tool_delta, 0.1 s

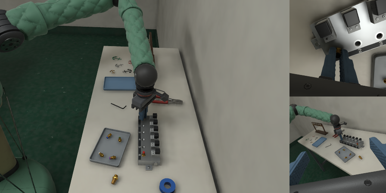R -356 336 260, 64 19 74, 74 9 -67, 110. L 27 716 766, -1 100 0, -56 0 -83, 9. Camera 1563, 3 62 78, 100 -5 0

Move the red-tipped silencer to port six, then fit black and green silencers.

R500500500500500500500 L500499500500501542491
